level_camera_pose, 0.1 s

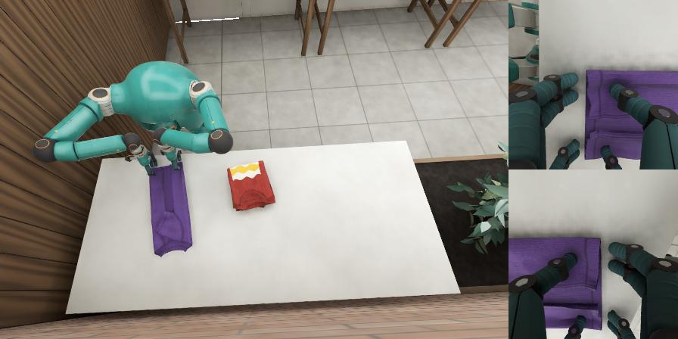R -553 1144 563, 2 100 -7, -22 7 97, 36, tips 0 -27 146, 12 26 146, -12 25 147. L -433 1144 590, -1 100 -6, 22 -5 -97, 36, tips 0 27 146, 12 -25 147, -12 -26 147. Base. Camera 1963, -3 90 43, 100 4 0
R362786391502600493478507597036t500500500i500500500m500500500 L392786398499600494522495403036t500500500i500500500m500500500 B500500500

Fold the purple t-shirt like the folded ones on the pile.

R362786390502600493478507597034t500503500i500499500m500499500 L392786397499600495522495403032t500497499i500502499m500502500
